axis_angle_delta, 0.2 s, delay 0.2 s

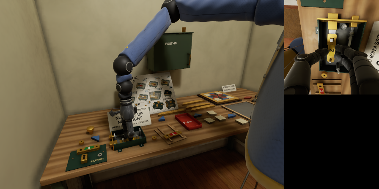R 647 36 40, -5 3 -100, 86 -51 -6, 17, tips 0 -20 176, 15 19 178, -15 19 178. Base. Camera 160 427 484, 66 -68 -34, -73 -68 -5

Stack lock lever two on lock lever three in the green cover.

position: 0.0 0.0 -0.6; rotation: 0.80 -0.59 0.12 0.1; gripper: 1.7; thumb: 0.0 -0.1 0.1; index: 0.0 0.0 0.0; middle: 0.0 -0.1 -0.1
base: 0.0 0.0 0.0
